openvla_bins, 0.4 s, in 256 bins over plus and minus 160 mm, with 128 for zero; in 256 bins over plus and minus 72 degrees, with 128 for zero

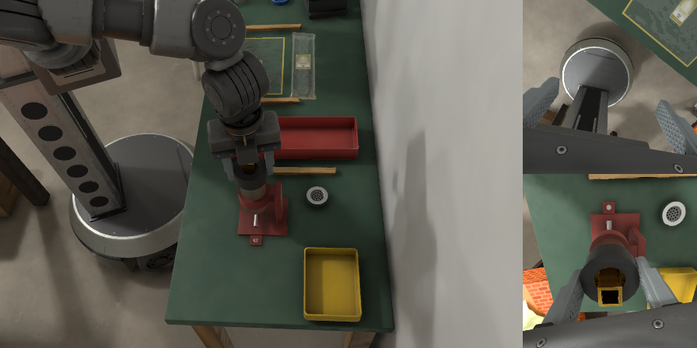R -20 -7 799, 8 57 82, 99 -16 2, 57. L -220 -487 1071, 7 57 82, 32 77 -56, 110. Base. Camera 1618, -7 -57 -82

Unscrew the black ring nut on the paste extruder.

128 128 128 122 80 58 103 128 128 128 128 128 128 255 128 128 128
